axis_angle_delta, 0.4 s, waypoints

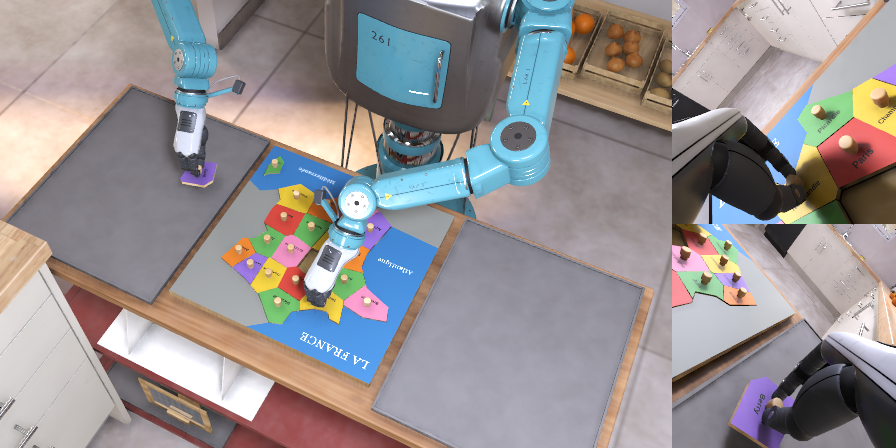R 477 -294 68, 0 1 -100, 98 22 0, 2, tips 16 34 125, 16 57 126, 6 45 63. L 620 66 40, 1 3 -100, -100 9 -1, 2, tips 15 -33 124, 16 -57 125, 6 -44 63. Base. Camera 1258 395 1281, -52 -25 -81, -45 90 1

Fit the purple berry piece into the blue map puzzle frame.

right position: 0.0 0.0 0.0; gripper: 0.0; thumb: 0.1 1.0 -0.3; index: 0.2 -1.0 -0.3; middle: 0.0 0.0 0.0
left position: 0.1 0.1 -0.1; rotation: -0.53 0.84 -0.13 1.0; gripper: 0.6; thumb: 0.0 0.2 0.0; index: 0.0 -0.2 0.0; middle: 0.0 0.0 0.0
